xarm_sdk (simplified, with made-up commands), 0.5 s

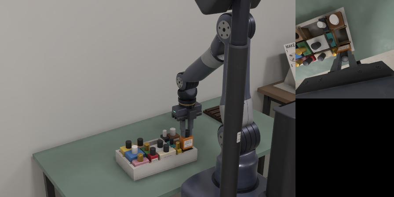R 338 2 127, 0 0 -100, -8 -100 0, 22. Base. Camera -799 908 899, 77 -49 -39, -55 -84 -2
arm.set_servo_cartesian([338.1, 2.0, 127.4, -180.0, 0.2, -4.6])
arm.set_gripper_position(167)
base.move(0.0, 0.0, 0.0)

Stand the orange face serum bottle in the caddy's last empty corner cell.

arm.set_servo_cartesian([339.4, 0.9, 119.1, -180.4, -0.4, -4.6])
arm.set_gripper_position(0)
base.move(0.3, 0.0, 0.0)
